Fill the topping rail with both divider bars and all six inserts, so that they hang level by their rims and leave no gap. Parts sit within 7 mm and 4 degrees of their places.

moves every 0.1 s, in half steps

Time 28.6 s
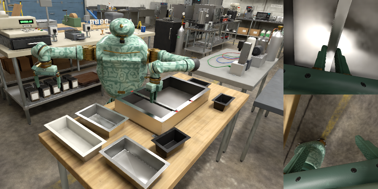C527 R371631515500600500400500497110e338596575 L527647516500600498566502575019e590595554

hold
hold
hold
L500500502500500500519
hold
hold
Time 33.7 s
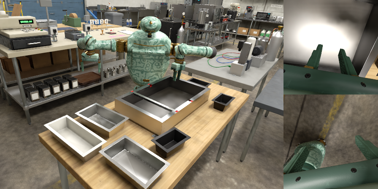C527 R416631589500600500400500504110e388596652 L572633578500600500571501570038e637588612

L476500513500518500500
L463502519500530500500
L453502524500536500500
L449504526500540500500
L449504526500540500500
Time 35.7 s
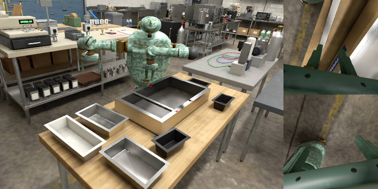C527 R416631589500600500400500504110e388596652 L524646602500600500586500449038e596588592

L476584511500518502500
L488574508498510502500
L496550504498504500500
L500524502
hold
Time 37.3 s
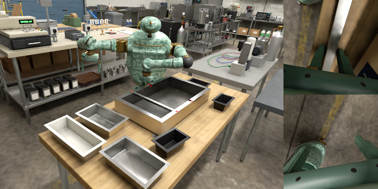C527 R416631589500600500400500504110e388596652 L519670603500600500581500441030e590602590

hold
L500500502500500500470
hold
hold
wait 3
L502476502
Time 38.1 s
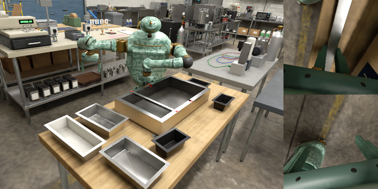C527 R416631589500600500400500504110e388596652 L519670603500600500581500441019e590602590

L502448500
L502416496500498502500
L504398494502494502500e514446505
L511394486502488502500e520448507
L517404477502480500500
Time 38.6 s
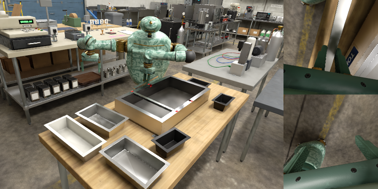C527 R416631589500600500400500504110e388596652 L520652602499600500583501444019e593591591

L521424469502474502500
L525446463502470502500
L529470459502466504500
L532486455502464504500
L532496455502462502500
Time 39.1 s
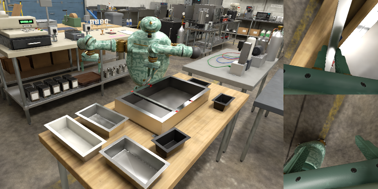C527 R416631589500600500400500504110e388596652 L527637591496600502595505470019e602585593

L532498455500462502500
L532498455500462504500
L532498453500462504500
L532500453502464504500
L532500455500464504500
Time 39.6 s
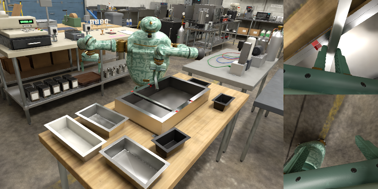C527 R416631589500600500400500504110e388596652 L535637580493600501600507501019e610588595

L532498455500462504500
L532498455500462504500
L532498453500462504500
L532498453498462502500
L532498453498462502500
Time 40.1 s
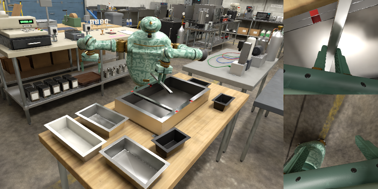C527 R416631589500600500400500504110e387596652 L543637568489599499593511534019e616590597

L532500453498464504500
L534502453498462504500
L532504453498462504500
L530506455498464504500
L529510459498468502500
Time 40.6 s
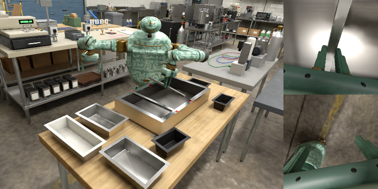C527 R416631589500600500400500504110e387596652 L552638554486599494574515566019e619592598

L521516471496476502500
L513518482498484500500
L506510492
L502502498500498500500
hold
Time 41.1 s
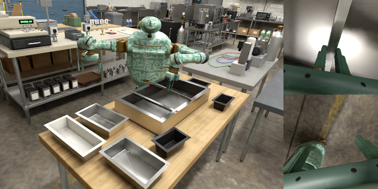C527 R416631589500600500400500504110e388596652 L555642549487599491565515575019e619594599

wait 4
L500496502
hold
hold
hold
L502504500498500498500
L506508500496500496500
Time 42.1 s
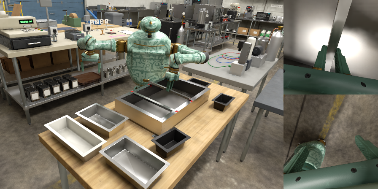C527 R416631589500600500400500504110e388596652 L555642549488599490565516575019e619594599

L504512500496500498500e504514502
L502510500
L504508500498500498500
L506506500
L506504502500500498500
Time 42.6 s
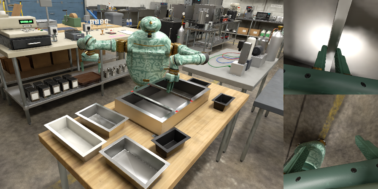C527 R416631589500600500400500504110e388596652 L556644549489599488565517574019e620596599

L506504506504500494500
L504510506512500488500
L500510504519500483500
L498512502515500485500
L498510500508500492500
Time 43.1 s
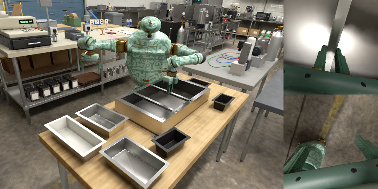C527 R416631589500600500400500504110e388596652 L557648549499600499566501575019e613594596

hold
L500500502
hold
hold
L500500502500500500519
hold
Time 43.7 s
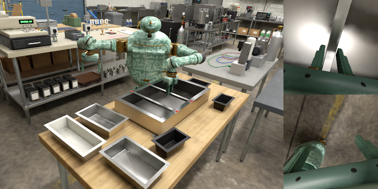C527 R416631589500600500400500504110e388596652 L557648549500600499566501575027e613594596

hold
hold
L500486500
L500462500
L504446500500498500500
L510448502500494500500
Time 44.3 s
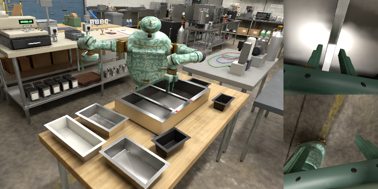C527 R416631589500600500400500504110e388596652 L557642549500600499566501575038e612590596

L530466503500486500484
L558484502500474500500
L578496503500466500500
L586500505500462502500
L588500505500460500500
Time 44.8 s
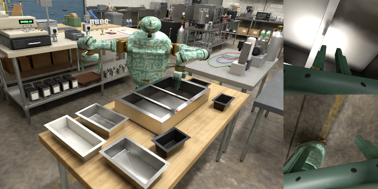C527 R416631589500600500400500504110e388596652 L569638549500600499550501587022e623589601

L588498503500460500500
L588498503500460500500
L588498503500460500500
L588500505502460500500
L588500505502460500500
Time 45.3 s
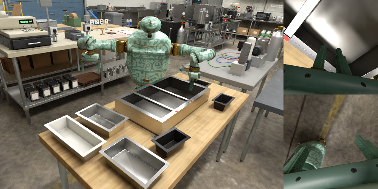C527 R416631589500600500400500504110e388596652 L594638550499600499512501599022e635590610

L588500503500460498500
L586498503500462498500
L588498503500460500500
L588498505500460500500
L588498505500460500500
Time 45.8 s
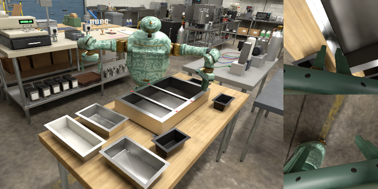C527 R416631589500600500400500504110e388596652 L617638550499600499476500597022e643591618

L586498503500462498500
L586500503500460498500
L588500503500460500500
L588500505500460500500
L588498505500462500500
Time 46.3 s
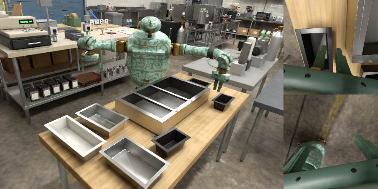C527 R416631589500600500400500504110e388596652 L640638551499600500443500582022e647591623

L578498503500464498500
L568500502500468498500
L548518502500478498500
L524546501
L508558502
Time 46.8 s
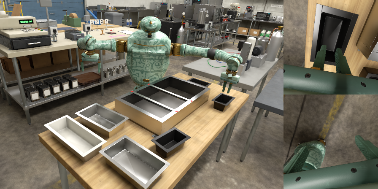C527 R416631589500600500400500504110e388596652 L655642551499600500426500567022e647593623

L502552502500500500500
L500534502
hold
hold
L500498500
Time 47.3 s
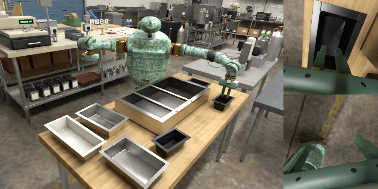C527 R416631589500600500400500504110e388596652 L655650551499600500426500567022e648597623

hold
hold
L498518502498498500500
L498538504
L500556504
L500560502
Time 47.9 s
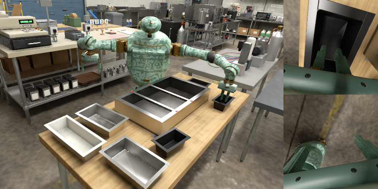C527 R416631589500600500400500504110e388596652 L655659552499600499425500566022e648600624

L500554500
L500538500500500500514
L500520500
L500508502500500500526
L500502500
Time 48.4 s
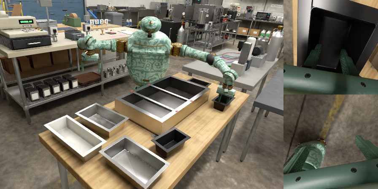C527 R416631589500600500400500504110e388596652 L655666551499600499425500566044e648604624

L500502502
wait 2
L498478502
L496452500
L488420500
L478402501
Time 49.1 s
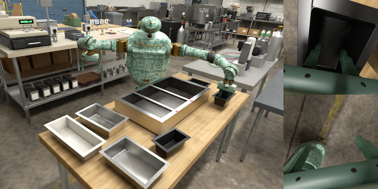C527 R416631589500600500400500504110e388596652 L653655551499600499425500566045e648600624

L462402499
L448412500500500500500
L430428499
L414444499
L402466500
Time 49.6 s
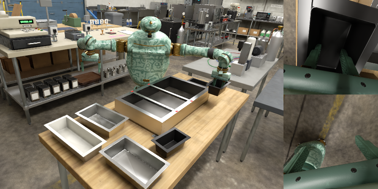C527 R416631589500600500400500504110e388596652 L639637551500600499425501566045e647592623

L396480500
L392490500
L390496500
L390500500
L388500500
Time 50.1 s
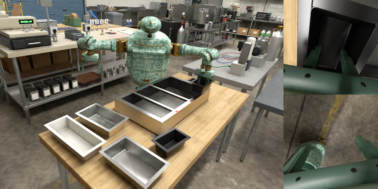C527 R416631589500600500400500504110e388596652 L608634551500600499425500566045e642591616

L388500500
L390498500e454510456
L390498500
L390498498498498500500
L388498500
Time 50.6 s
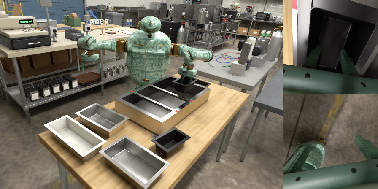C527 R416631589500600500400500504110e388596652 L579634551500600499425501566045e629592605

L390498500
L392498500
L390500500
L390500500
L390502500
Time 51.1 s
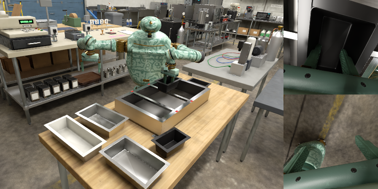C527 R416631589500600500400500504110e388596652 L551635551500600499425501566045e610592595

L390502500
L392506500
L396510500
L406514501e414514491
L430516501
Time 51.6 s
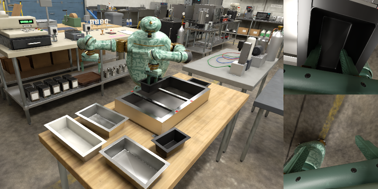C527 R416631589500600500400500504110e388596652 L524637551500600499425501566045e586593590

L460518501
L484512501
L496504500
hold
hold
L502518504
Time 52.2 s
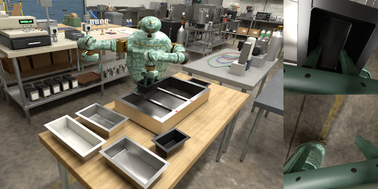C527 R416631589500600500400500504110e388596652 L521640550500600499425501566045e581595590

L504540506
L504558504
L502562502500498500500
L500556502
L500540502
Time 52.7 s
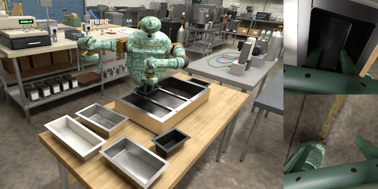C527 R416631589500600500400500504110e388596652 L521653551500600499424500565045e582604590

L500522502
L502508502500500500490
L502498500500500500490
L502496500500500500490
L500496502500500500492
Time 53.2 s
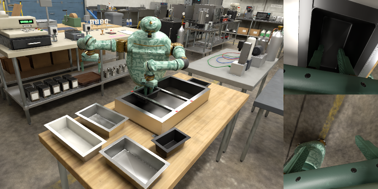C527 R416631589500600500400500504110e388596652 L521656551500600499424500565033e583605590

hold
hold
hold
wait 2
L500482500
L500462500
